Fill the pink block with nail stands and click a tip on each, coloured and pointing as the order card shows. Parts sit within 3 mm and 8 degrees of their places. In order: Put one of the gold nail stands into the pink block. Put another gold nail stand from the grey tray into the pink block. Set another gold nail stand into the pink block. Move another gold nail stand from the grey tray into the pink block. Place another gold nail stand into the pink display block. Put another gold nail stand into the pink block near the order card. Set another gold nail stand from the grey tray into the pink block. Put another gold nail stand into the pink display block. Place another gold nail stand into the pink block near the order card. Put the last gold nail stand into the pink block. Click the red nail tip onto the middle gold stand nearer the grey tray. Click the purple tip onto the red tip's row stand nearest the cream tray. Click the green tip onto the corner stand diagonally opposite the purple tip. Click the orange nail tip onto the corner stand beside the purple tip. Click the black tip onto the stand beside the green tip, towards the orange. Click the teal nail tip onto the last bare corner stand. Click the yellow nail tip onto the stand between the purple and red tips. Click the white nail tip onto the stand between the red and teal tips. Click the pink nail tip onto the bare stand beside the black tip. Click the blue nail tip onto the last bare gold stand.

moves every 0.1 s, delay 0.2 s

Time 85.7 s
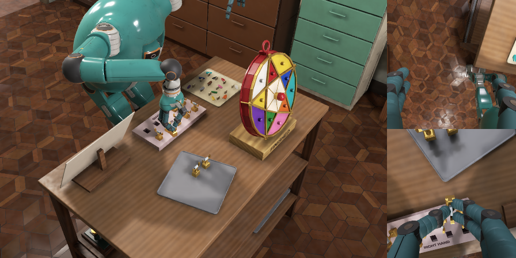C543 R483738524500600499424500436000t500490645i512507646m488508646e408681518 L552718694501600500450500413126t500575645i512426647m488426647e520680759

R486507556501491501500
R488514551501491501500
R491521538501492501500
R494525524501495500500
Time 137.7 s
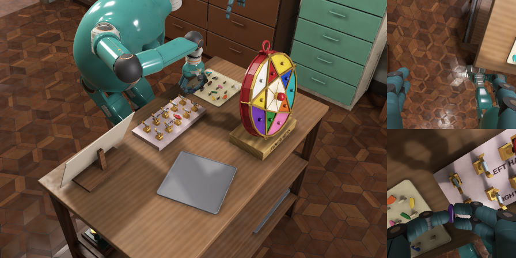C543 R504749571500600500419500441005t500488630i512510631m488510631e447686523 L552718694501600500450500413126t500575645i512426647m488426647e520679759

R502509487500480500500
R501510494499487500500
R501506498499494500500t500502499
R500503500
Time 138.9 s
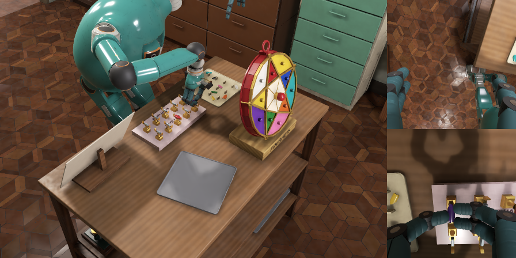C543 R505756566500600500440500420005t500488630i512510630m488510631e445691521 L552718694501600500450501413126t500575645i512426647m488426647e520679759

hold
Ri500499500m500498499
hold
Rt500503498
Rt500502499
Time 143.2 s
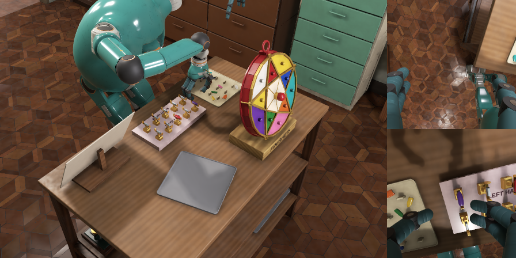C543 R509748575496600497417495445059t500462637i512537638m488537638e454686526 L552718694501600500450501413126t500575645i512426647m488426647e520679759

R514503531499526503500e530497522
R514505531499526503500
R513508531499526504500
R514510530500526504500
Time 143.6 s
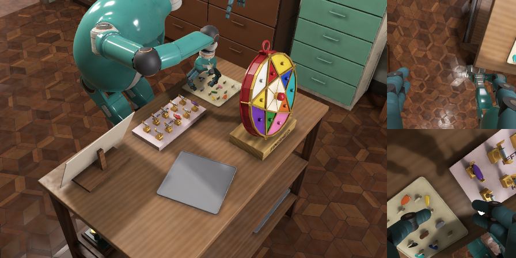C543 R515749588489599498402489482060t500461637i512538639m488538638e467685535 L552718694501600500450501413126t500575645i512426647m488426647e520679759

R513512529500525503500
R512514526500524503500
R510514522501522503500
R507514517501518502500
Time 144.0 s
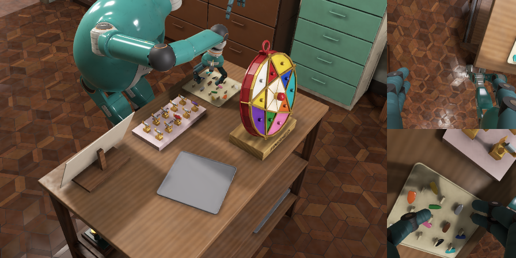C543 R521755601484599502403484519060t500461637i512538639m488538638e478688545 L552718695501600500450501413126t500575645i512426647m488426647e520679759

R505513512501514502500
R503511506501510501500
R502509503501507500500
R501505501
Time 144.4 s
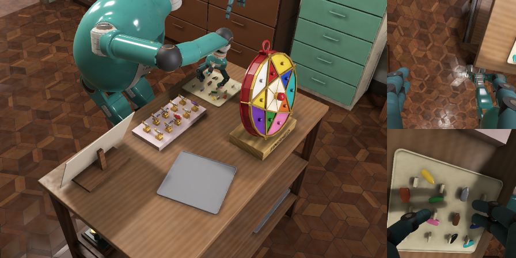C543 R523760605482598507409481537060t500461637i512538639m488538638e481691548 L552718695501600500450501413126t500575645i512426647m488426647e520679759

R500502500500501500500
hold
hold
R500500498500496500500
R500501497500492500500
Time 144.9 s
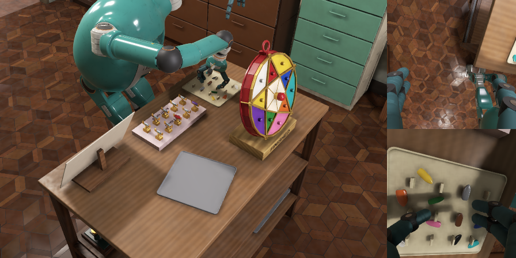C543 R523761605483598507410481539060t500461637i512538639m488538638e481692548 L552718695501600500450500413126t500575645i512426647m488426647e520679759

R500506498500494500500
R500511500
R500510500
R500506500500499500500
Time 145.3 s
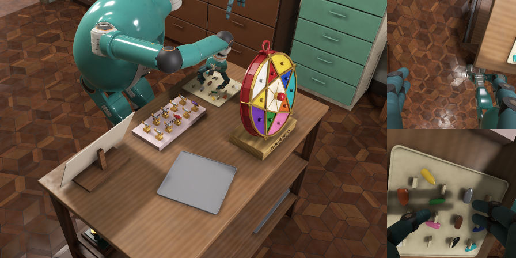C543 R523763604482598506407481532060t500461637i512538639m488538638e481694548 L552718695501600500450501413126t500575645i512426647m488426647e520679759

R497503499500494500500
R494501498500488500500
R492500496500482500500
R492500494500479500500
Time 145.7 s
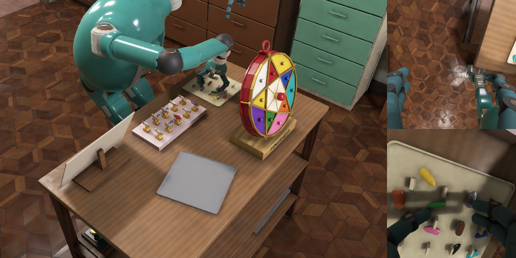C543 R521765604481598504405481523060t500461637i512538639m488538638e481695548 L552718695501600500450501413126t500575645i512426647m488426647e520679759

R493500493500477500500e498495498
R493500493500475500500e498495498
R493500492500474500500
R494500491499474500500
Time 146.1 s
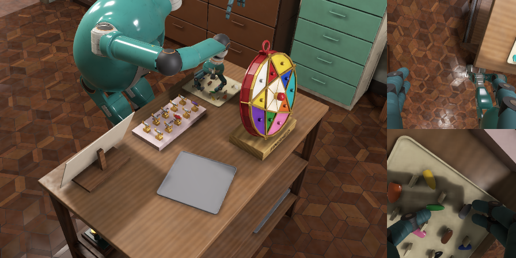C543 R518765601481598499402481494060t500461637i512538639m488538638e481694547 L552718694501600500450501413126t500575645i512426647m488426647e520679759

R494500491499474500500
R495500491500474500500
R495500491500474500500
R496500490500475500500
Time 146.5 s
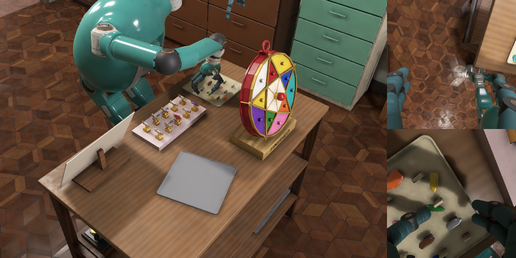C543 R515765597483598490415481452060t500461637i512538639m488538638e479694545 L552718695501600500450500413126t500575645i512426647m488426647e520679759

R497500491500476500500
R497500491500477500500
R498500491500479500500
R498500493500482500500
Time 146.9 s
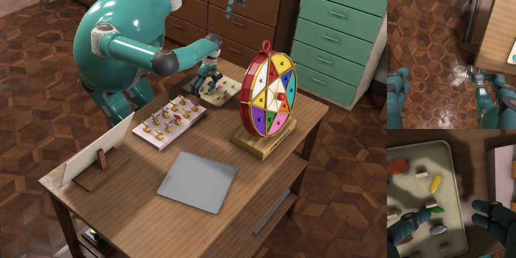C543 R514765593487598486435481427060t500461637i512538639m488538638e477693542 L552718694501600500450500413126t500575645i512426647m488426647e520679759

R499500496500489500500
hold
R501498500
R502496501
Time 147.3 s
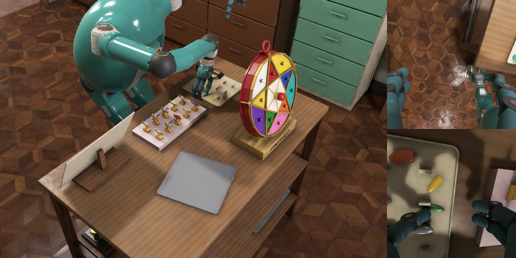C543 R513765591491598483453481414060t500461637i512538639m488538638e475693541 L552718694501600500450501413126t500575645i512426647m488426647e520679759

R502491501
R500488501
R500491500
R500497500
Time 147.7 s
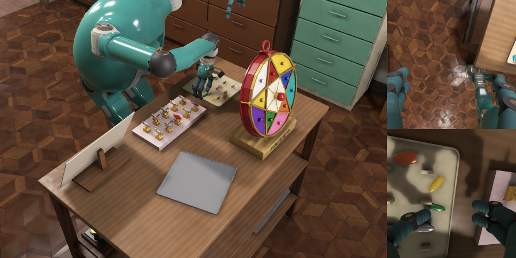C543 R514762591491598483452481414060t500461637i512538639m488538638e475692541 L552718695501600500450501413126t500575645i512426647m488426647e520679759

hold
hold
R502500500500493500500e501497502
R504501500500487500500
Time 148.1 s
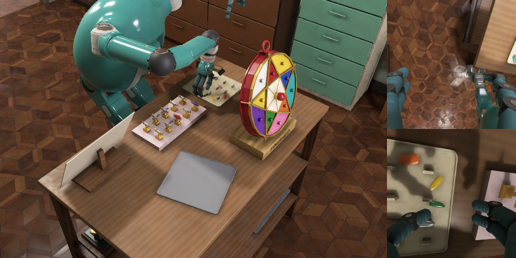C543 R514761591491598483452481414060t500461637i512538639m488538638e475691541 L552718694501600500450501413126t500575645i512426647m488426647e520679759

R504506500500491500500
R501511500
R500511500
R500507499500499500500
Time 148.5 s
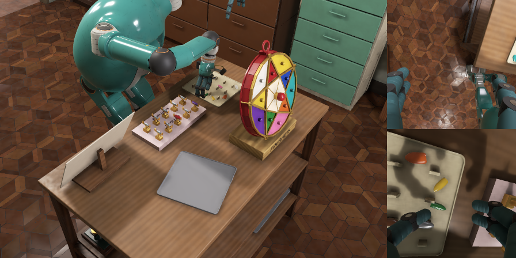C543 R515763591493598482463481409060t500461637i512538639m488538638e476692542 L552718695501600500450501413126t500575645i512426647m488426647e520679759

R501503497500494499500
R501501494500488499500
R502500492500482500500
R503500491500479500500
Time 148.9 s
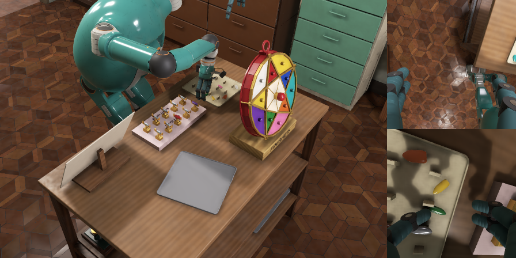C543 R516765589496598482475481405060t500461637i512538639m488538638e475693541 L552718695501600500450500413126t500575645i512426647m488426647e520679759

R504500492500479500500
R504500494499481500500
R502500497499489500500
hold
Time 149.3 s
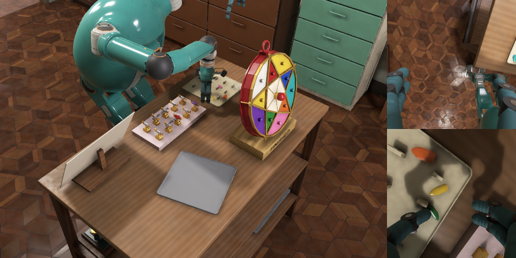C543 R517765586501598481504481402060t500461637i512538639m488538638e473693538 L552718694501600500450501413126t500575645i512426647m488426647e520679759

R500498501
R500496502
R501491501
R501488500
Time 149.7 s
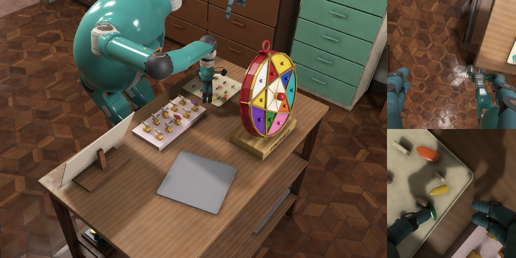C543 R517764586501598481504480402060t500461637i512538639m488538638e473692538 L552718694501600500450501413126t500575645i512426647m488426647e520679759

R500491500
hold
hold
R500500500
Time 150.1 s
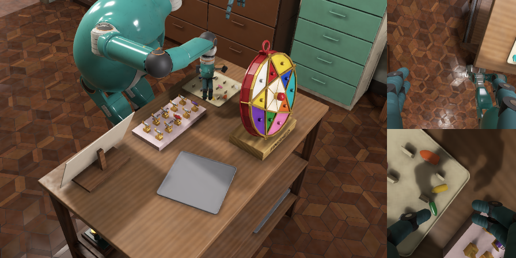C543 R517761586501598481504480402060t500461637i512538639m488538638e473691538 L552718694501600500450501413126t500575645i512426647m488426647e520679759

hold
R498500502500507500500e501495502
R496500503501515500500
R496500504501524500500
R495500503500532500500
R495500503500536500500
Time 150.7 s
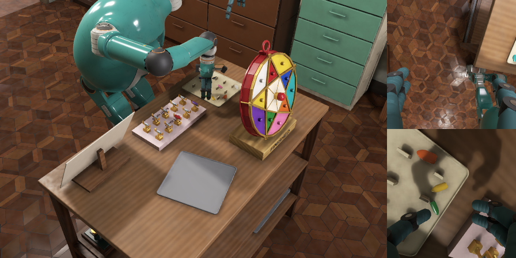C543 R516761587498598481489481402060t500461637i512538639m488538638e473690539 L552718695501600500450501413126t500575645i512426647m488426647e520679759

R495500504500538500500
R495500504500539501500
R494500504500539501500
R494500503500539500500e497498497
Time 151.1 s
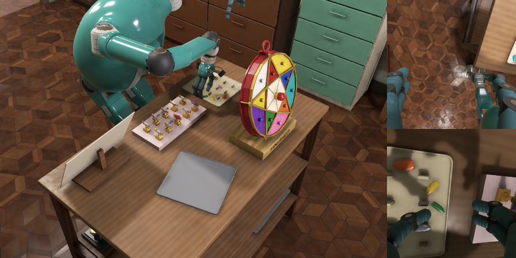C543 R514761589487598486434481428060t500461637i512538639m488538638e474691540 L552718695501600500450501413126t500575645i512426647m488426647e520679759

R494500503500539500500e495495496
R494500503500539500500
R495500503500538500500
R494502502500536500500
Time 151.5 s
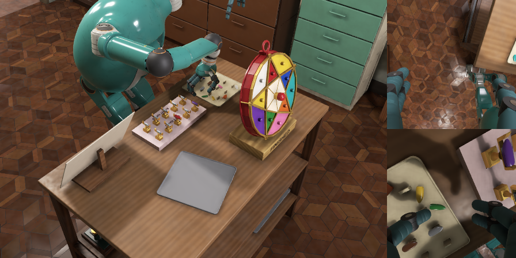C543 R511760591482598495404481477060t500461637i512538639m488538638e473689539 L552717694501600500450500413126t500575645i512426647m488426647e520679759

R495500503500532500500
R495499503500524500500
R496499502500515500500
R498500502500507500500
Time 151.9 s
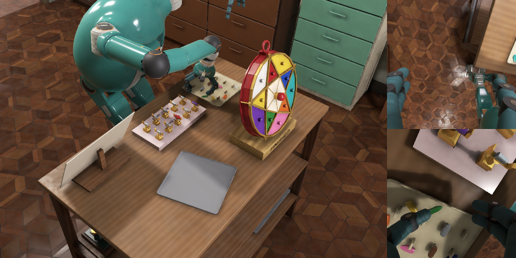C543 R509761592481598503404481520060t500461637i512538639m488538638e470690536 L552718694501600500450500413126t500575645i512426647m488426647e520679759

hold
R500500500
hold
R500500500500501500500
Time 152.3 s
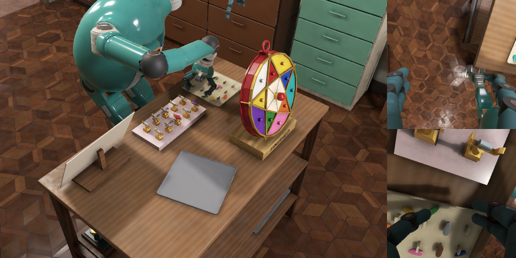C543 R508761593482598505406481529060t500461637i512538639m488538638e469690535 L552718695501600500450500413126t500575645i512426647m488426647e520679759

R503500502500506500500
R506500504501513500500
R506500505501522500500
R505500505500529500500e498495499
R505500505500534500500
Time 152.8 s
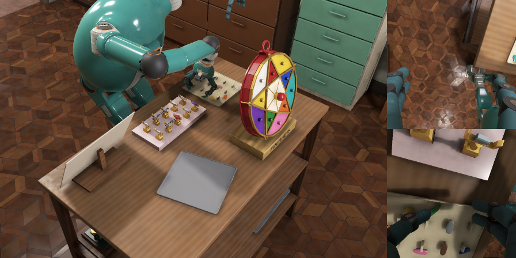C543 R510761594483598509414481547060t500461637i512538639m488538638e469690535 L552718695501600500450500413126t500575645i512426647m488426647e520679759

R506499505500537500500
R506499505500538500500
R505500505500538500500
R505500505500535500500
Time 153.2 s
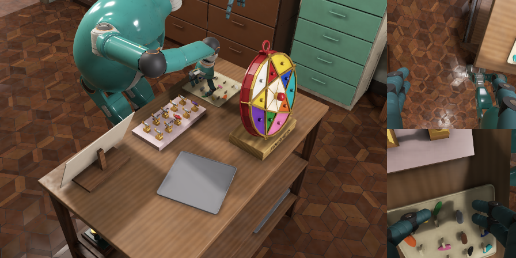C543 R512761596489598515445481581060t500461637i512538639m488538638e467688535 L552718695501600500450501413126t500575645i512426647m488426647e520680759

R505500504500531500500
R505500505501523500500
R506500505501515500500e502496503
R504500503500507500500e502495503
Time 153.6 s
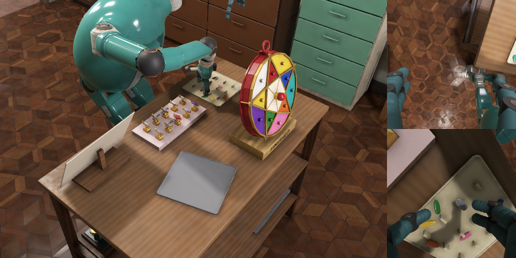C543 R515761599498598519490481598060t500461637i512538639m488538638e466686534 L552718695501600500450500413126t500575645i512426647m488426647e520680759

hold
hold
hold
R499500500500499500500
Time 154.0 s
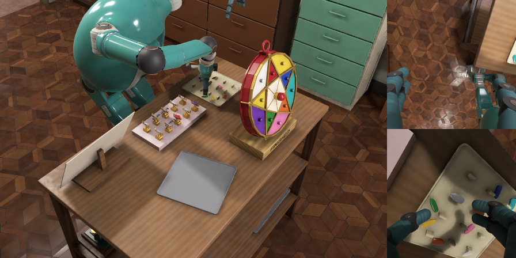C543 R516761600500598519500481598060t500461637i512538639m488538638e467685535 L552718695501600500450500413126t500575645i512426647m488426647e520679759

R498501501500498500500
R498506501
R499511500500499500500
R500511500
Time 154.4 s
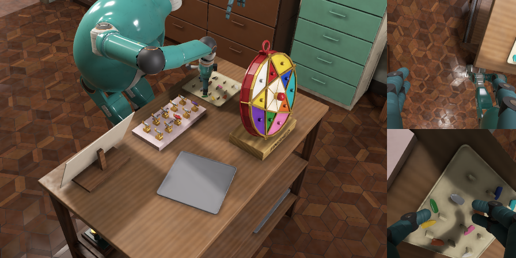C543 R516762600499598519498481598060t500461637i512538639m488538638e467685535 L552718695501600500450501413126t500575645i512426647m488426647e520679759

R500507501500501500500
R500503503500504500500
R499501505500507500500
R499500507500508500500
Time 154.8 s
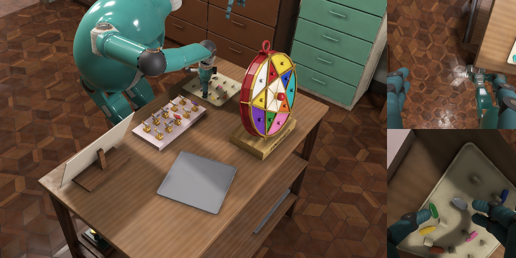C543 R515765600500598519500481598060t500461637i512538639m488538638e468687535 L552718694501600500450501413126t500575645i512426647m488426647e520679759

R498499509500508500500
R498499509500505500500
R498500507
R499500504
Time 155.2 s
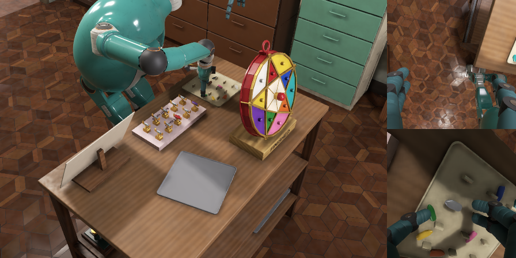C543 R515765603502598519510481598060t500461637i512538639m488538638e469686536 L552718694501600500450501413126t500575645i512426647m488426647e520679759

hold
R500498499
R501496498
R501491498
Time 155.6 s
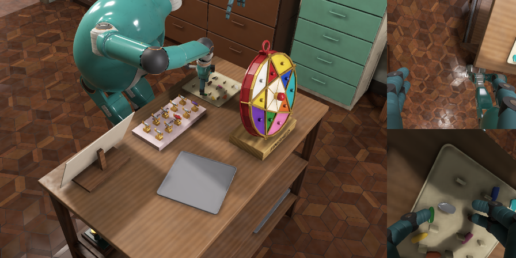C543 R514765605502598519511481598060t500461637i512538639m488538638e469686537 L552718694501600500450501413126t500575645i512426647m488426647e520679759

R500488499
R499492500
R500497500
hold
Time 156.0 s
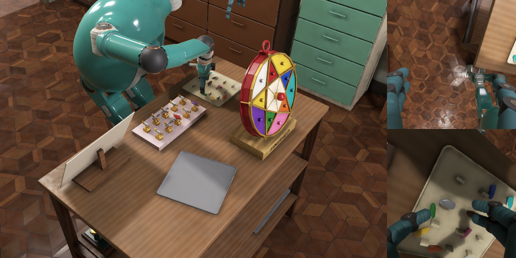C543 R515761604502598519511481598060t500461637i512538639m488538638e468684536 L552718694501600500450501413126t500575645i512426647m488426647e520679759

R500500500
R500500500500499500500t500502498i500496494m500496494
R500500498499493500500t500513492i500488492m500488492
R501500496499485500500i500488493m500488493
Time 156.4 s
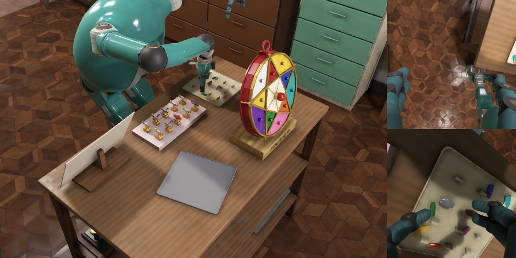C543 R515761604502598519510481598058t500461637i512536637m488537637e468684536 L552718694501600500450501413126t500575645i512426647m488426647e520679759

R502500496498475500500i500490497m500490497
R502500496498467499500i500489499m500489499
R501501497498462499500t500501500i500495500m500495500
R500501498497461499500t500502500i500495500m500495500e508501508
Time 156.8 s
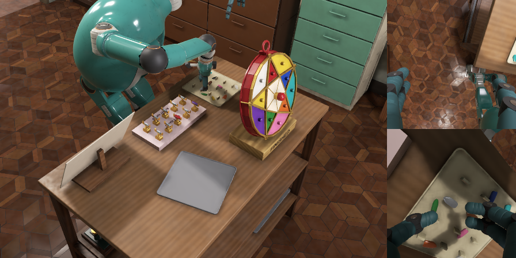C543 R515761603497599517482483597034t500473629i512524631m488524631e470686537 L552718694501600500450501413126t500575645i512426647m488426647e520679759

R501500498497461498500t500507500i500496500m500496500
R501500498498460498500t500506500
R501500498498460498500t500505500
R501500498498460497500t500504500
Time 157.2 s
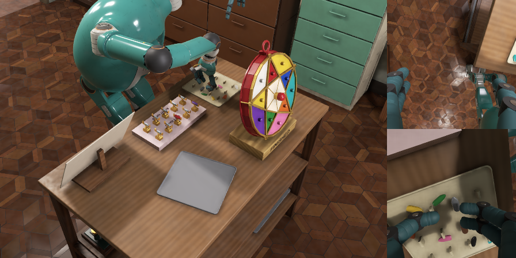C543 R515761601490599508425487565021t500479629i512517631m488517630e474687540 L552718695501600500450501413126t500575645i512426647m488426647e520679759

R500501498499460497500t500501499i500498499m500498499
R500501497499460497500t500506496i500493497m500493497
R500501497500461497500t500501499i500498499m500499499e500500500
R500501498500461498500t500500501i500502501m500502501
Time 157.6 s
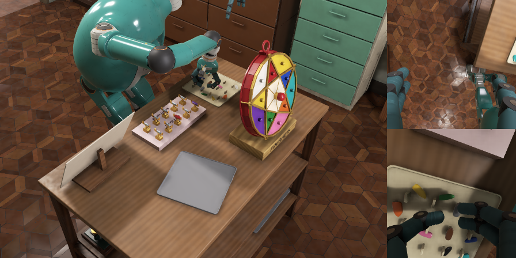C543 R515761600491600502402491518017t500482629i512515630m488516630e475689541 L552718695501600500450501413126t500575645i512426647m488426647e520679759

R500501498500460497500t500499502
R500501498501460497500
R500501496501460498500
R500501496501461498500e496500496
